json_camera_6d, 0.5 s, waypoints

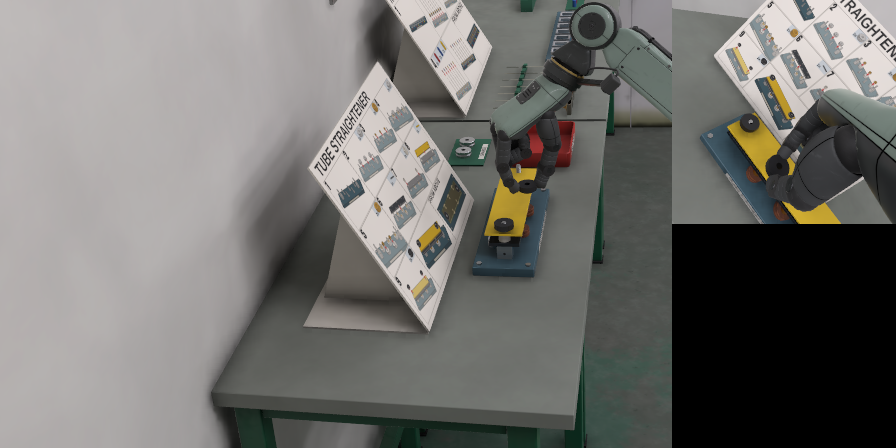R 302 -69 1777, 12 88 46, -98 16 -6, 12, tips 19 34 148, 21 76 150, 8 55 75, -13 52 67. Base. Camera 1749, -11 -88 -46
{"arm": {"position": [0.302, -0.069, 1.777], "rotation": [0.132, 0.447, -0.885, -0.984, 0.164, -0.063], "gripper": 0.012, "thumb": [0.019, 0.034, 0.148], "index": [0.021, 0.076, 0.150], "middle": [0.008, 0.055, 0.075], "ring": [-0.013, 0.052, 0.067]}, "base": [0.000, 0.000, 0.000]}

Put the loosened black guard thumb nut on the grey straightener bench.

{"arm": {"position": [0.298, 0.028, 1.651], "rotation": [-0.136, 0.470, -0.872, -0.985, 0.034, 0.172], "gripper": 0.000, "thumb": [0.021, 0.044, 0.145], "index": [0.023, 0.065, 0.146], "middle": [0.008, 0.054, 0.076], "ring": [-0.013, 0.051, 0.068]}, "base": [0.000, 0.000, 0.000]}
